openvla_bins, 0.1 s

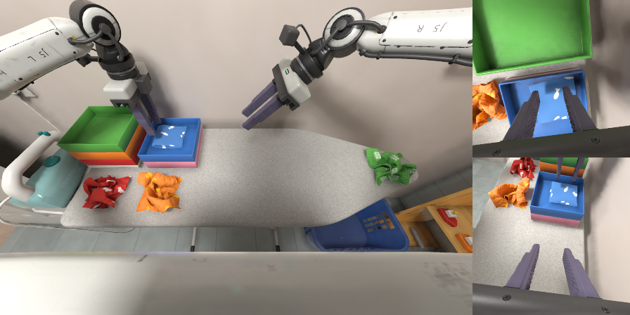R 33 -113 453, -64 44 63, 0 -82 57, 44. L -265 -102 508, -1 58 82, 1 -82 58, 44. Base. Head 0 55. Camera 1341, 0 -57 -82

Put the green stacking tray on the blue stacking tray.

140 130 127 130 130 121 88 128 126 122 128 128 128 87 128 128 128 128 128
